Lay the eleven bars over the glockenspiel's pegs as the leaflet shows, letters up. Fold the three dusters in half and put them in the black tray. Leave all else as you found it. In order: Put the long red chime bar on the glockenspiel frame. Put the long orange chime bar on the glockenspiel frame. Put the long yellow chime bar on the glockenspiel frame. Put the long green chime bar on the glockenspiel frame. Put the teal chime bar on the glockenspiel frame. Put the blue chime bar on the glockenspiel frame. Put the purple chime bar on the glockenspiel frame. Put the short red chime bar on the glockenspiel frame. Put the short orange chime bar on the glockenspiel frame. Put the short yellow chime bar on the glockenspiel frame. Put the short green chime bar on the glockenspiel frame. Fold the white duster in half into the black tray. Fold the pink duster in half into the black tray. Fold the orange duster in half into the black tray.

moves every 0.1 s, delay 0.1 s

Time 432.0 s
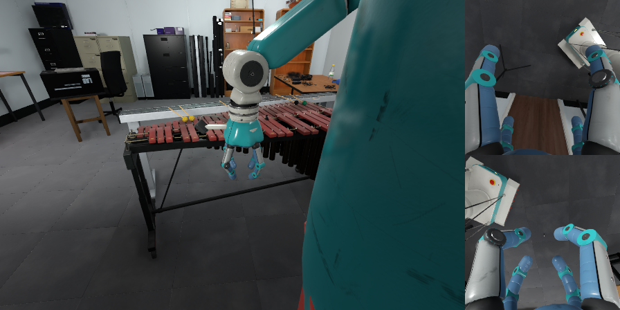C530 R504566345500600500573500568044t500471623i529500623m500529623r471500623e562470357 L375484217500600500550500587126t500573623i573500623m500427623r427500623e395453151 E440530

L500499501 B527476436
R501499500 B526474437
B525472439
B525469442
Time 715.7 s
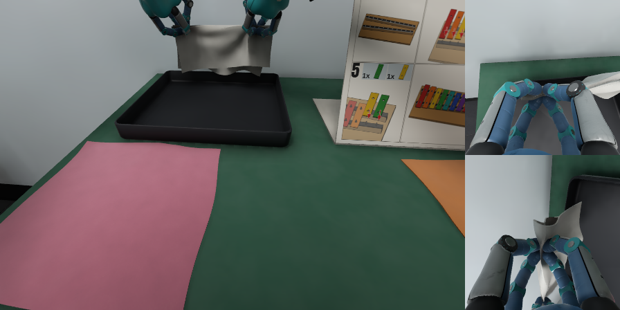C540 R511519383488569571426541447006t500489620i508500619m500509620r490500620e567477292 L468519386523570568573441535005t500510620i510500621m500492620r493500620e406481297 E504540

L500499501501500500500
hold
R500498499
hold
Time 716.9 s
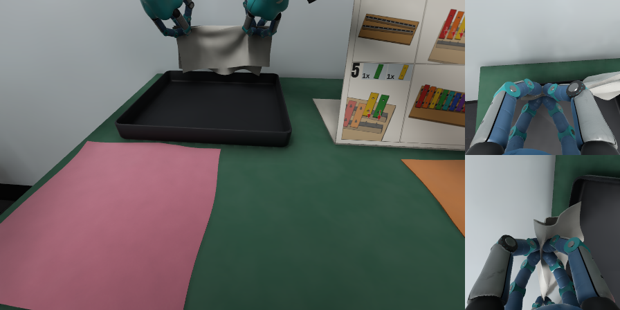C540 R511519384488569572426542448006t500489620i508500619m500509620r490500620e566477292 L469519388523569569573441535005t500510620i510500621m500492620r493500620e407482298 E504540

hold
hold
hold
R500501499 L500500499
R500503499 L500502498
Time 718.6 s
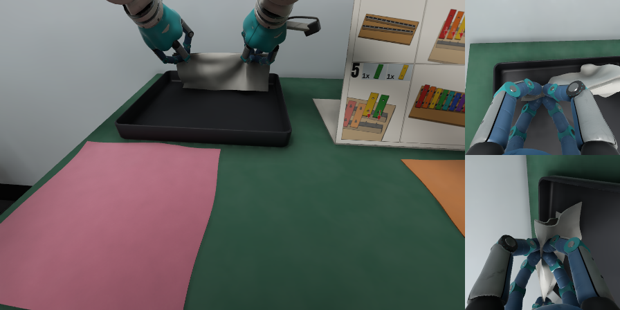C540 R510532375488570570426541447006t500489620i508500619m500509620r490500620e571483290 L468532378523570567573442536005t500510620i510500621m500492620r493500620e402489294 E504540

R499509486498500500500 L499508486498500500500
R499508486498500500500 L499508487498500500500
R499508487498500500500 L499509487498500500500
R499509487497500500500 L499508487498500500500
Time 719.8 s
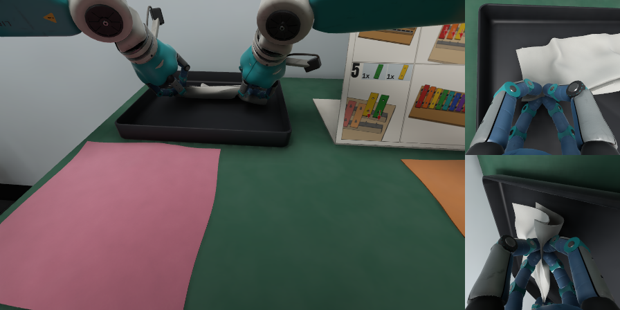C540 R508545358488577563426535443006t500489620i508500619m500509620r490500620e577491288 L467545361522577560573446541004t500510620i510500621m500492620r493500620e396496289 E504540

R500504493 L500503492499500500500
R500502495499500501500 L499503494
hold
R500499498500500500500 Lr519500486
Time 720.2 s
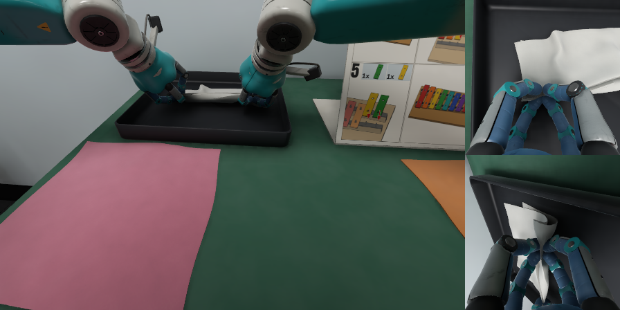C540 R508548355488578562425534443006t500489620i508500619m500509620r490500620e578492287 L466548358522577559573447542004t500510620i510500621m500492620r493500620e394496288 E504540

hold
hold
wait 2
R500498499 L501499498m500520486
R500498498 Lt500487492i478500485m500519487r518500487
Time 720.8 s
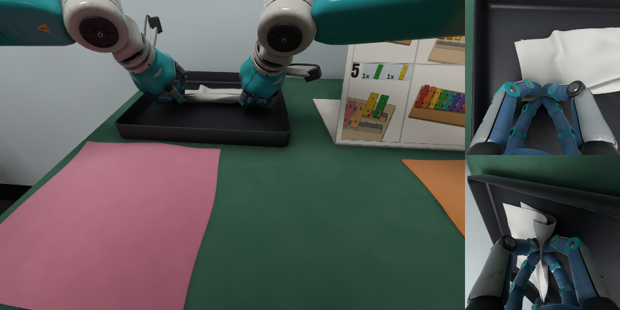C540 R508548355488578562425534443006t500489620i508500619m500509620r490500620e578492287 L466548358522577559573447542004t500510620i511500621m500492620r493500619e394496288 E504540

R499497497t500509495i487500492m500487492r515500491 L500499497t500492495i484500490m500513492r512500492
R500497497t500498501i501500500m500500499r501500499 L499498497t500501500i498500498m500500499r498500500
R500497496t500489503i514500504m500513503r488500503 L499497496t500512502i511500502m500486503r485500503
R500497496t500490503i513500504m500512504r489500503 L500497496t500509502i509500502m500488503r487500503
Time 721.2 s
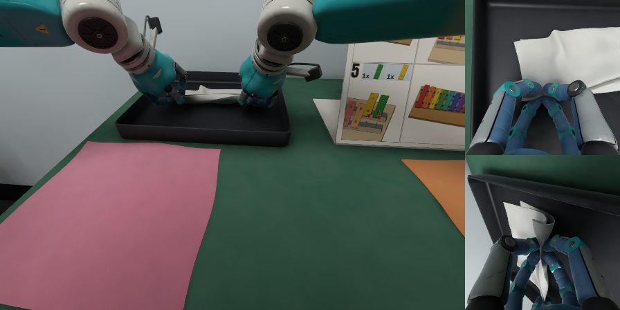C540 R508547354488578562425534443008t500488621i509500620m500510620r489500620e578492287 L466548357522577559573447542007t500512621i512500621m500491620r492500620e394496288 E504540

R499498495t500484502i520500503m500520504r482500503 L500497495t500515502i517500502m500480503r481500503
R499498494t500491501i511500501m500511502r489500501 L499497495t500509501i511500501m500488501r488500501
R499498494t500495500i506500500m500506500r494500500 L499497494i507500501m500493501r493500501
R500497494 L499497493i502500500
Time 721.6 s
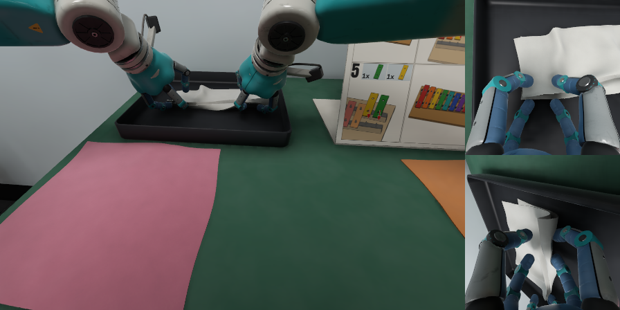C540 R508547352488578562425534443040t500473623i527500623m500527624r474500623e579492287 L466547355522577559573447542039t500526623i526500623m500474623r475500623e393496287 E504540

R499496492 L500497492
R499495490 L500495491
R499493489499500500500 L499493489499500500500
R500490488498500500500t500498500i502500500m500503500r497500500 L499490487497500500500t500502500i503500500m500498500r498500500
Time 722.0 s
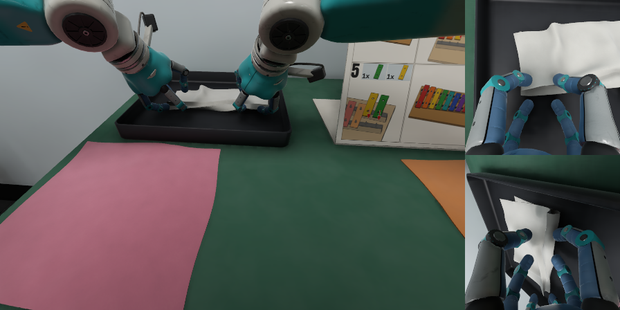C540 R508546349488578562425534443040t500473623i527500623m500527623r474500623e580492287 L466546352522577559573447542041t500527623i527500623m500473624r473500623e391496286 E504540

R499485486497500500500 L498486486496500500500
R498482484496500500500t500496500i504500500m500504500r496500500 L499482485496500501500t500504500i504500500m500496500r496500500
R498478484495500501500t500496500i504500500m500504500r496500500 L499479484495500501500i504500500m500496500r496500500
R498477485493500501500i504500500r496500500 L499476485494500501500t500504500m500496500r496500500
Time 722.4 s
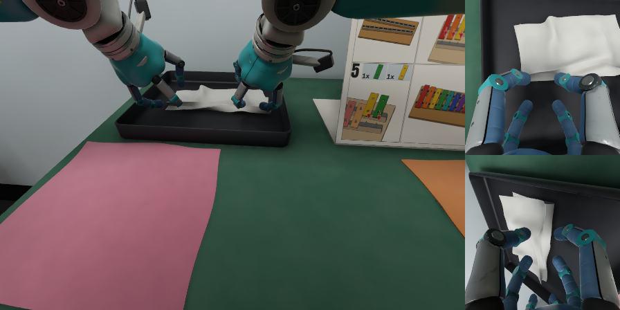C540 R507540343487581558425531441046t500470623i529500623m500530623r471500623e582490287 L466540346522581555574450545046t500530623i530500623m500471624r471500623e389493286 E504540

R498477486493500500500t500496500i504500500m500504500r496500500 L499476486493500501500t500504500i504500500m500496500r495500500
R499478487493500500500i504500500m500504500r496500500 L498478486493500500500i504500500m500496500
R499481488494500501500t500495500i505500500m500505500r495500500 L499482488494500500500t500505500i505500500m500495500r495500500
R499486490495500501500 L500486491495501501500
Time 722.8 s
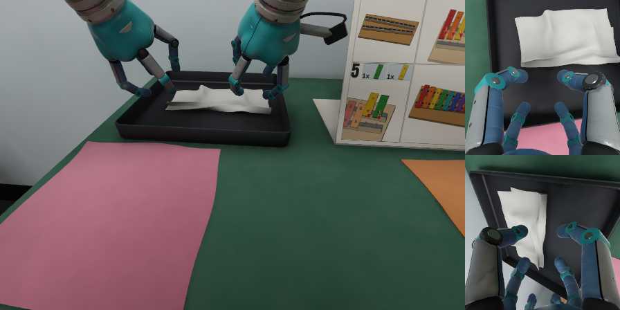C540 R507531337487586549425524438054t500466623i534500623m500534623r466500623e583484289 L465531340521586547574455550055t500534623i534500623m500466624r466500623e387487287 E504540

R499492494 L500491495
L499496498499500500500t500501500
hold
hold
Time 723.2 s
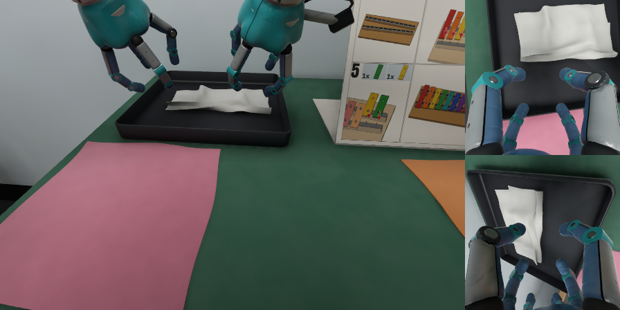C540 R506528335486588546425521437060t500463623i537500623m500537623r463500623e584483289 L465528338521588543574457551061t500537623i537500623m500463624r463500623e387485288 E504540

R501499504500500499500t500504500i496500500m500495500r504500500
R501499510500501498500t500505500i495500500r505500500
R501500515500502498500t500505500i495500500m500495500r505500500
R501502519499502497500t500505500i495500500m500495500r505500500 L500499499
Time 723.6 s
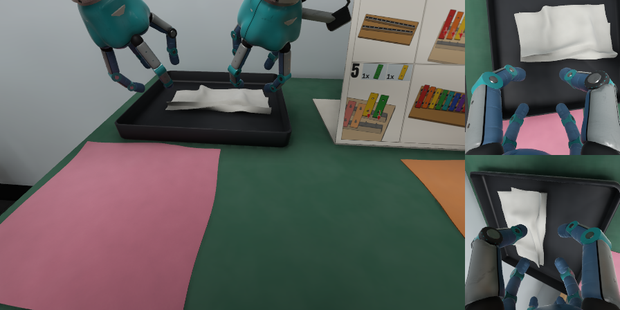C540 R507529338488588546425523438053t500467623i534500623m500533623r466500623e582482289 L465528338521588543574457551061t500537623i537500623m500463624r463500623e387485288 E504540

R502505525499502496500t500505500i495500500m500495500r505500500
R502509529499502495500t500503499i496500499m500496499r504500499
R502512528499503494500t500510497i486500496m500486496r514500496
R502514527499503494500t500504499i495500499m500495499r505500499
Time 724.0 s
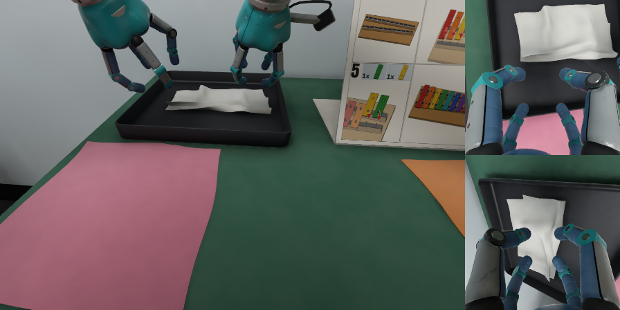C540 R508532349496590544424526440043t500472623i529500623m500528623r471500623e576481290 L465528338521588543574457551061t500537623i537500623m500463624r463500623e387485288 E504540

R502517525500502495500t500509497i487500496m500487496r512500496
R502520522500502496500t500496502i505500502m500506502r495500502
R502519517i506500502
R501517512
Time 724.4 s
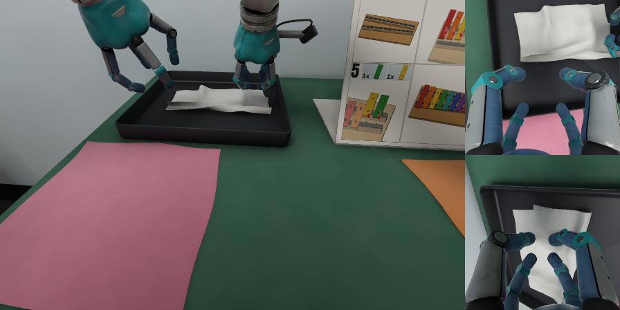C540 R509541360504590543424531442031t500477622i521500621m500521621r478500621e564483290 L465528338521588543574457551061t500537623i537500623m500463624r463500623e387485288 E504540

R501514507
R501510504
R500505501
hold
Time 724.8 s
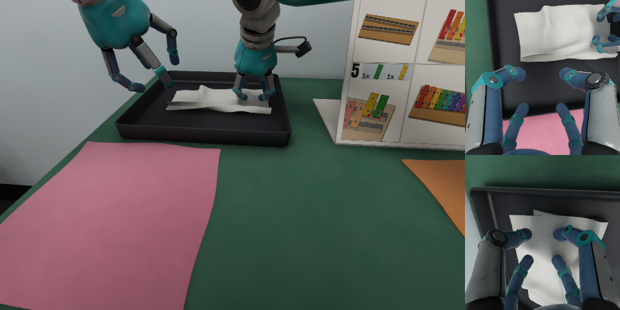C540 R509547363504590543424531442042t500473623i527500623m500528623r473500623e558486289 L465528338521588543574457551061t500537623i537500623m500463624r463500623e387485288 E504540

hold
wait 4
R500499500
hold
R500499500
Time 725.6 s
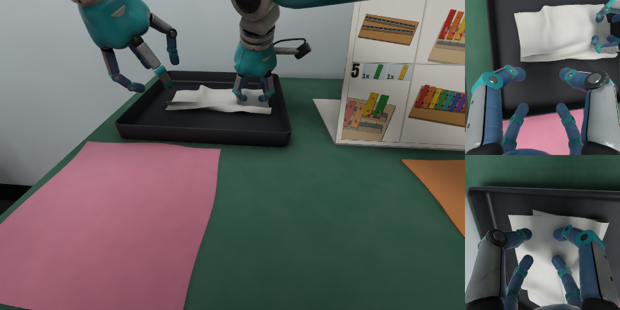C540 R509547363504590544424531442042t500473623i527500623m500528623r473500623e558486289 L465528338521588543574457551061t500537623i537500623m500463624r463500623e387485288 E504540

hold
R500499499
R500500499
hold
hold
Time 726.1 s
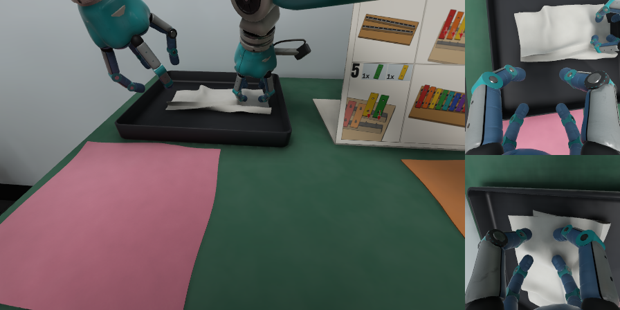C540 R509548363504590544424531442042t500473623i527500623m500528623r473500623e558486289 L465528338521588543574457551061t500537623i537500623m500463624r463500623e387485288 E504540

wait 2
R499499497
R499500495
R500500494
R501499494
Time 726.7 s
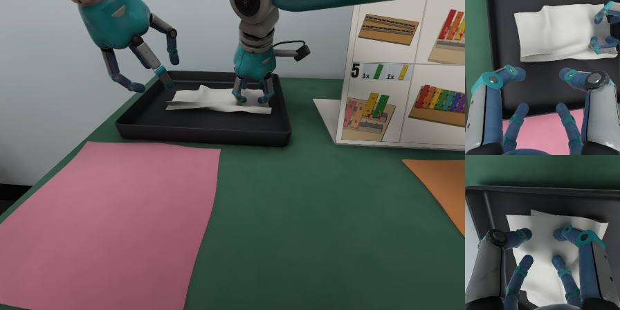C540 R509548362504590544424531442042t500473623i527500623m500528623r473500623e558487289 L465528338521588543574457551061t500537623i537500623m500463624r463500623e387485288 E504540

R500499495
R499500495
R499500494
R500499494
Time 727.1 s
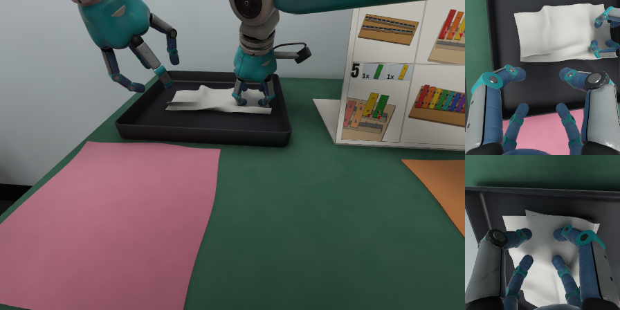C540 R509549361504590544424531442042t500473623i527500623m500528623r473500623e560487289 L465528338521588543574457551061t500537623i537500623m500463624r463500623e387485288 E504540

R500499495
R500499496
hold
hold
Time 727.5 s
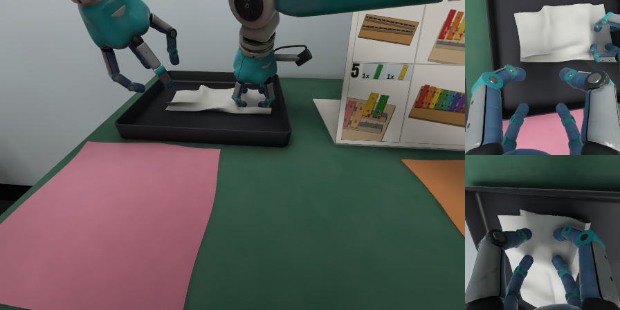C540 R509549359504590544424531442042t500473623i527500623m500528623r473500623e562488289 L465528338521588543574457551061t500537623i537500623m500463624r463500623e387485288 E504540

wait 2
R499499499
R500500500
R500500500
R500500500
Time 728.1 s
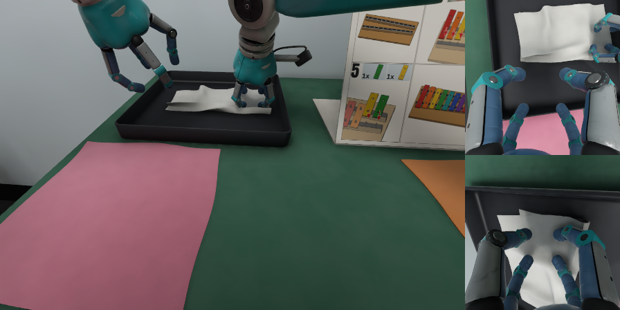C540 R509549359504590544424531442042t500473623i527500623m500528623r473500623e561488289 L465528338521588543574457551061t500537623i537500623m500463624r463500623e387485288 E504540

R500500500
hold
R500500500
hold
Ri501500500
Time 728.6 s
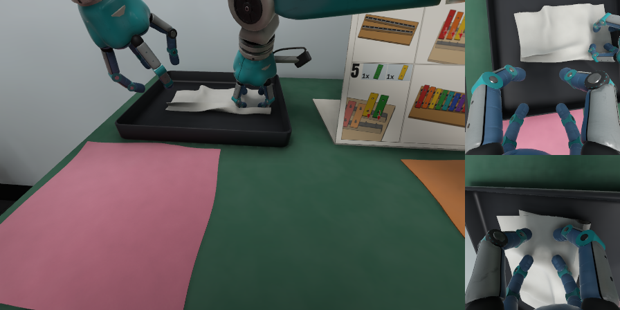C540 R509550359504590543424531442041t500473623i527500623m500527623r473500623e561488289 L465528338521588543574457551061t500537623i537500623m500463624r463500623e387485288 E504540

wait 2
R500500498
R500500496
R500500495i501500501
R500501494m500502501
R500501494i502500501
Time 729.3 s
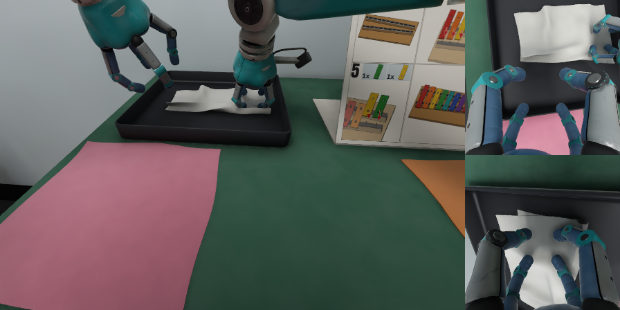C540 R508550358503590544424531442041t500473623i527500623m500527623r473500623e562488289 L465528338521588543574457551061t500537623i537500623m500463624r463500623e387485288 E504540

R500501494
R500502494m500503501
R499502493i504500501m500504501
R499502493
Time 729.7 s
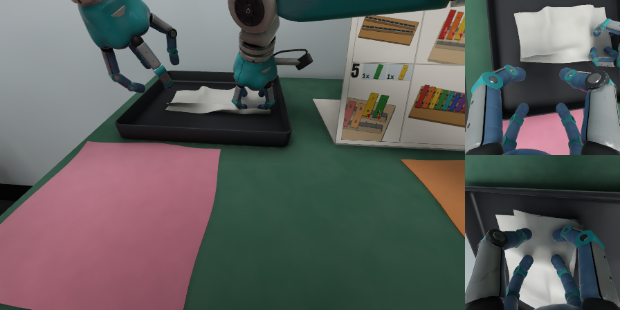C540 R508550356503590544424531442040t500473623i526500623m500526623r473500623e563489289 L465528338521588543574457551061t500537623i537500623m500463624r463500623e387485288 E504540

R500503493m500505501
R500503494i505500501m500506501
Ri506500502m500507502
Ri507500502
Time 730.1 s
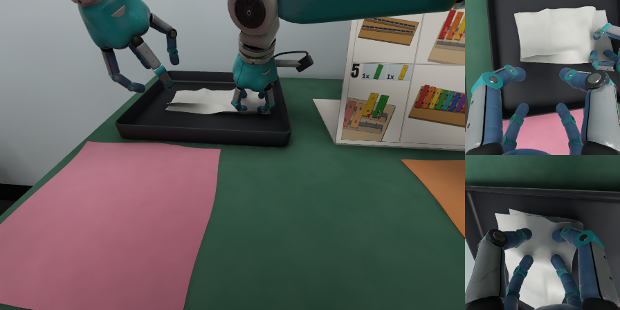C540 R508550355503590544424531443039t500473623i525500622m500525622r473500623e565489289 L465528338521588543574457551061t500537623i537500623m500463624r463500623e387485288 E504540

Rm500508502
Ri508500502
R500502496m500509502
R500502494i509500503
R500502492i509500503m500509503
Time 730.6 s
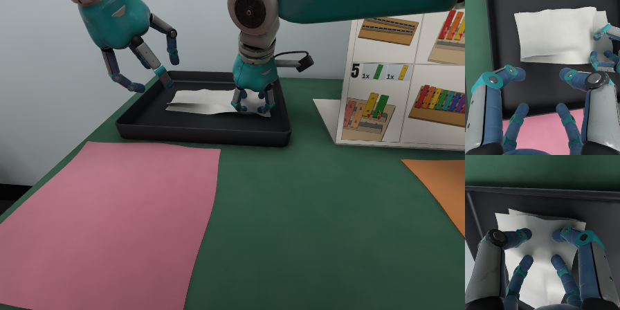C540 R508550354503590544424531443040t500473623i526500622m500526622r473500623e565489289 L465528338521588543574457551061t500537623i537500623m500463624r463500623e387485288 E504540

R500502492m500509503
R499502492i509500502
R499503491i509500502
R499503491
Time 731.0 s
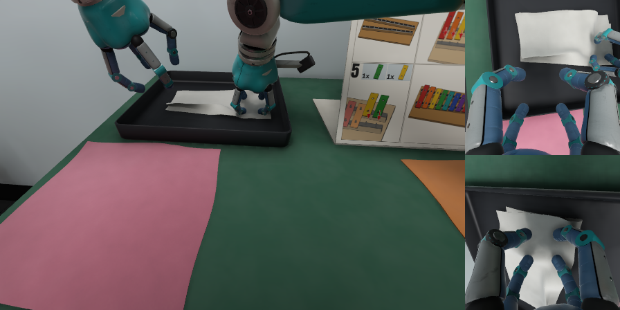C540 R508550352503590544424531443042t500473623i527500623m500527623r473500623e566489289 L465528338521588543574457551061t500537623i537500623m500463624r463500623e387485288 E504540

R500503491m500509502
R500503490
R500503490
R500503492
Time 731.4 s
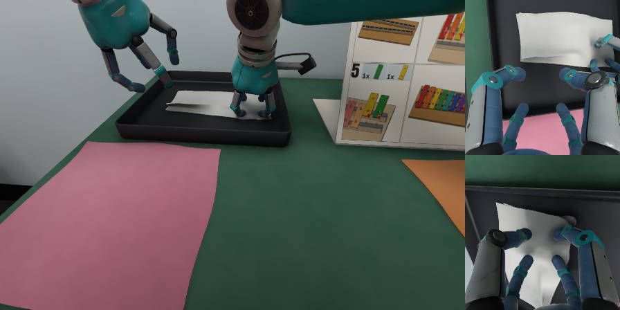C540 R508550349503590544424531443042t500473623i528500624m500528623r473500623e568490289 L465528338521588543574457551061t500537623i537500623m500463624r463500623e387485288 E504540

Ri509500501
hold
Rm500509501
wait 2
R500499497i507500502 L498498497499500500500t500506500i506500500m500494500r494500500
R500494496t500498500i509500502m500510502r498500501 L496498495498500500500t500514500i514500500m500486500r486500500
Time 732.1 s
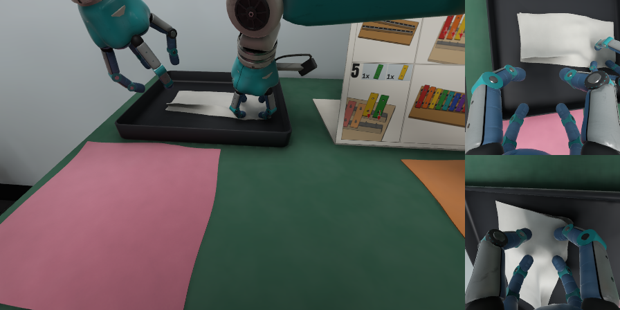C540 R508550348503590544424531443042t500473623i529500623m500528623r473500623e568490289 L465528338521588543574457551061t500537623i537500623m500463624r463500623e387485288 E504540

R500486496r498500500 L493497492498500500500t500521500i522500500m500478500r478500500
R500480496500499501500t500496500i508500500m500508500r495500500 L491497489497500500500t500523500i524500500m500476500r476500500
R498475492499499503500t500488500i509500499m500507499r488500500 L488497486495500501500m500483499
R495474487497499503500t500481500i513500498m500512498r480500500 L487498483494500501500r490500499
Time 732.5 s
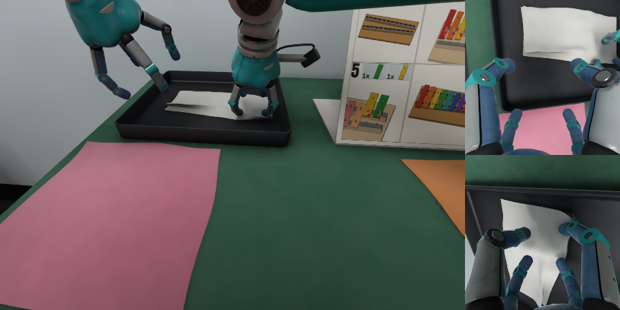C540 R508545347503590544424530442054t500470623i537500625m500538625r471500623e570488289 L462528335521589540574459553100t500557624i556500624m500444624r444500624e384484286 E504540

R493477481496499503500t500475500i519500499m500518499r474500500 L487498482494500500500
R490480477496499503500t500476500i523500499m500523499r472500500 L488499482494500500500
R489484475496499503500t500481499 L489499482494500501500m500499500
R489488474496499503500 L489500481494500501500
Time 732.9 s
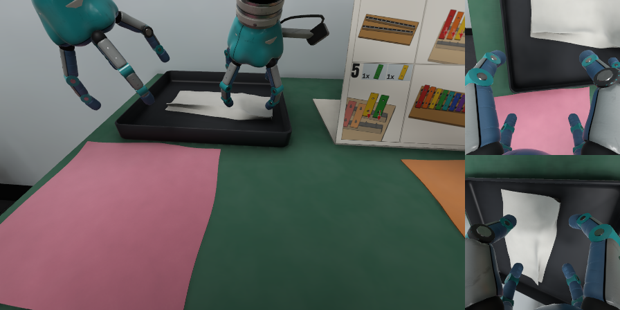C540 R505536340498592539424524439095t500445624i555500624m500554624r446500624e573484290 L457528328521592532574464556117t500565623i565500623m500435623r435500623e379482283 E504540

R488493473495499503500 L489501481494500501500
R486497472494499503500m500502500 L489501481494500500500
R485499472493499502500 L489501481494500500500e491494492
R484499473493499502500 L489502481494500501500
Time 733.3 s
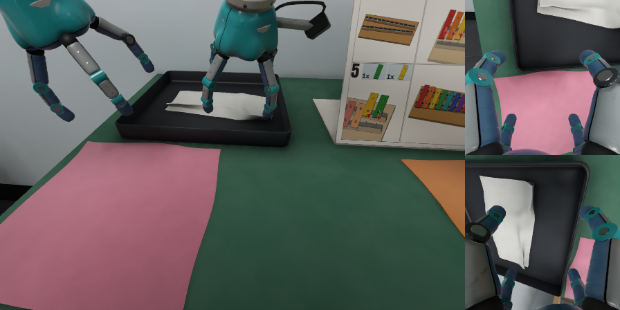C540 R498532327492595531424515437117t500435623i565500623m500565623r435500624e572485290 L451528319520595523575470559118t500566623i565500623m500434623r434500623e374480278 E504540

R484499473494500503500 L491503481494500501500
R484500473494500503500 L491503481494500500500
R484500474494500502500 L492503480494500500500
R483500474494499502500 L492504480494500501500
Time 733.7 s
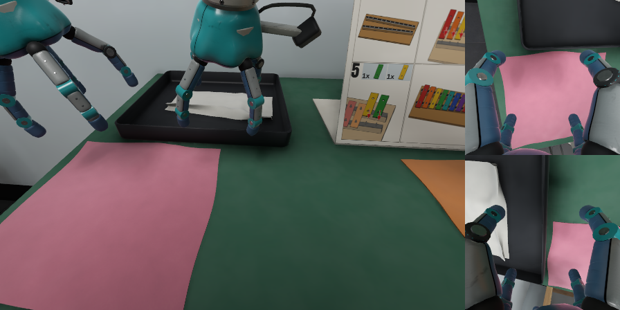C540 R492533315489597522424506435118t500434623i565500623m500566623r435500624e568488289 L447530311519597514575476562118t500566623i565500623m500434623r434500623e370479274 E504540

R484500474494499503500 L494505480494500501500
R484501473494500503500 L496505480494500501500
R485502473494500502500 L498507480495500500500
R486503473494500502500 L500509480496500500500
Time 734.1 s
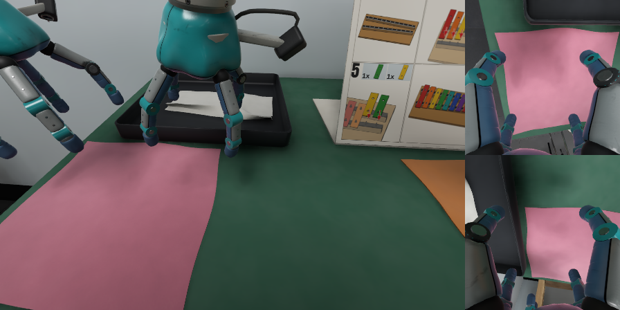C540 R485533305485598514424498435118t500434623i565500623m500566623r435500624e565490289 L445532303518598506575482563118t500566623i565500623m500434623r434500623e368479273 E504540

R487506473495500502500 L502510481497500500500
R488510474495499501500 L503512483497500501500
R489515477495500500500 L502515487497500500500
R491519481496500500500 L501517491497500500500
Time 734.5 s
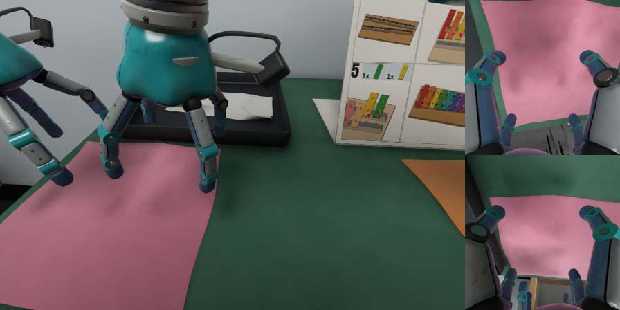C540 R479537292483598505425490435118t500434623i565500623m500566623r435500624e559496286 L446538294517598501575486564118t500566623i565500623m500434623r434500623e368483271 E504540

R494520487497500500500 L500516494
R497519493 L500513497
R498515497 L500510498
R499511499 L500507498
